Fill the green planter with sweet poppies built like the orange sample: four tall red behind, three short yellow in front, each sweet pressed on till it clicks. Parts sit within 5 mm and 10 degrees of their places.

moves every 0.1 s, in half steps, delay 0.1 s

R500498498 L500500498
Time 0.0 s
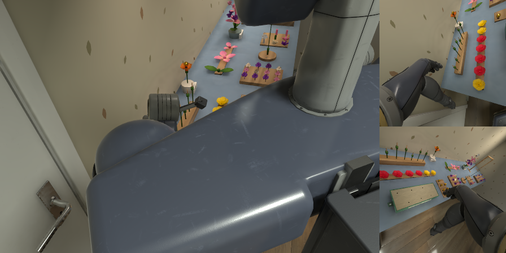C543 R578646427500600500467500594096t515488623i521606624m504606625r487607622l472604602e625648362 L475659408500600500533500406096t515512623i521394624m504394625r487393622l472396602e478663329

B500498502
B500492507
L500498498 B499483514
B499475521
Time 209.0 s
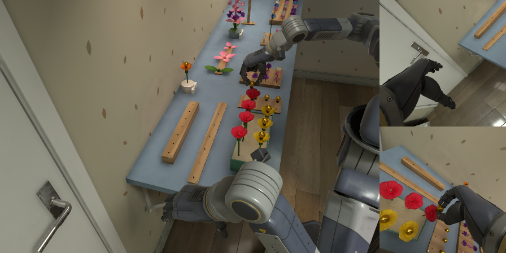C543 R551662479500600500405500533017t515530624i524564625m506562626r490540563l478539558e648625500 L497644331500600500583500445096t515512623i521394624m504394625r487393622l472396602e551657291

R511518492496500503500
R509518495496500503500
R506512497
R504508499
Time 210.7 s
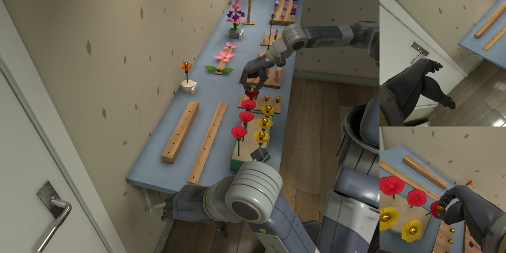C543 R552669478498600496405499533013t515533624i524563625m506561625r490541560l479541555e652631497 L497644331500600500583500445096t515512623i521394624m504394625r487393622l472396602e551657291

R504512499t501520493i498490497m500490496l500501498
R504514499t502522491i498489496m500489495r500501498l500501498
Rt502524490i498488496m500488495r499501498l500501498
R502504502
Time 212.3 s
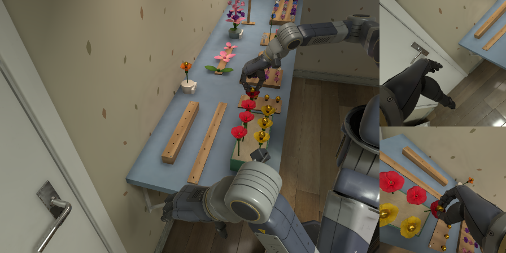C543 R553669479508600501406507533014t515532624i524562625m506561625r489543556l478542551e646626500 L497644331500600500583500445096t515512623i521394624m504394625r487393622l472396602e551657291

Rt500504499
Rt500502500i500499500m499499500
Rt500500499i500501500m499500500
Rt500499500i500502500m499502500
Rt500499500
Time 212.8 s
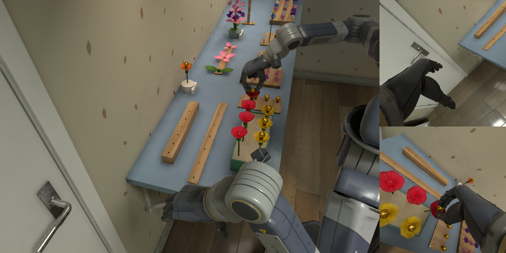C543 R553669479508600501406507533016t514531624i524564625m506561625r489543556l478542551e646626500 L497644331500600500583500445096t515512623i521394624m504394625r487393622l472396602e551657291

hold
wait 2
R502496500t500496500i500504500m500505500r500499502l500499501
R502492500i500505500r501497503l500500503
R502478500t501496500i500503500m501504500r500498506l501498505
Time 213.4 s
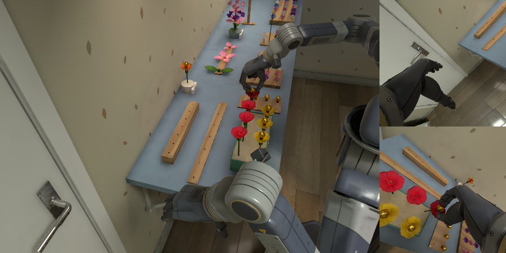C543 R553669479508600501406507533022t514528624i524567625m505565625r490542557l478541552e646626500 L497644331500600500583500445096t515512623i521394624m504394625r487393622l472396602e551657291

R504466501m501502500l501499503
R508466515r500500503l501498504
R513478530500500502500r500500502
R520506553r500500502l501499503e539506492
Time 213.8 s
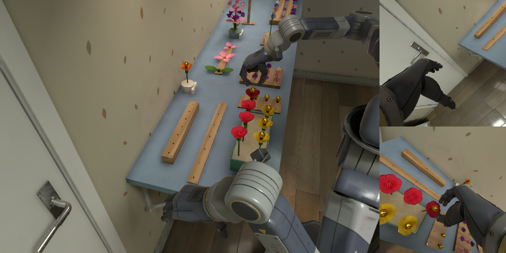C543 R553664480508600501406507533028t515526624i524569625m506568625r490540562l479540556e647624500 L497644331500600500583500445096t515512623i521394624m504394625r487393622l472396602e551657291

R525534571499500504500r500500502l500500502e556516485
R528554579r500500502
R529564581501500504500r500500502
R528570577501500504500
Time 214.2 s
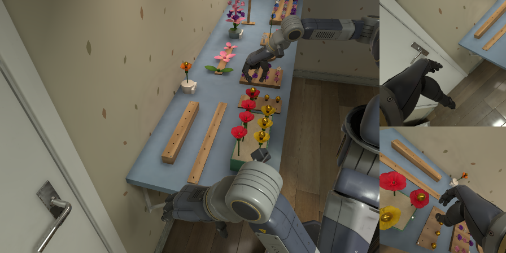C543 R558671497505600501406505532028t515526624i524569625m506568625r490540565l478539559e657627497 L497644331500600500583500445096t515512623i521394624m504394625r487393622l472396602e551657291

R528572573501500504500
R525576569499500504500e521532479
R524578565499500504500e511528482
R521578559501500504500e503532483
